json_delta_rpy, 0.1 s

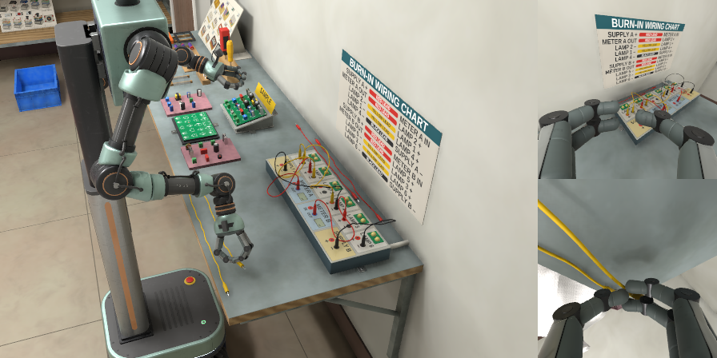R 208 -430 48, 0 -59 -81, 88 -38 27, 0, tips 0 -7 129, 12 6 130, -12 0 128. L 422 147 323, 77 -54 -33, -57 -82 0, 18, tips 0 18 130, 12 -17 130, -12 -17 130. Base. Camera -94 -1556 1197, 27 76 -59, 94 -34 0

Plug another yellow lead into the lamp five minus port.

{"left": {"grip": 0.15}}
